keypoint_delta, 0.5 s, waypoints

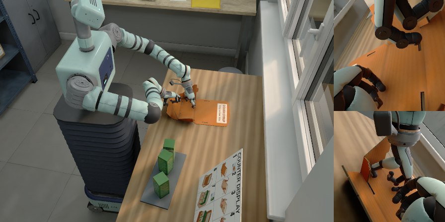R 8 1116 1147, 10 99 2, 98 -10 19, 31, tips 11 10 91, 13 70 91, 5 37 63. L 109 1160 1186, 0 100 1, -49 0 87, 33, tips 12 -9 91, 12 -72 91, 5 -37 63. Base. Camera 1161, -1 71 70, 100 2 0

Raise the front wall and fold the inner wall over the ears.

R550469491506500501497501499t501502499i500500500m500500500 L500511501496500507500501499t502504499i500501502m500500500 B500500500
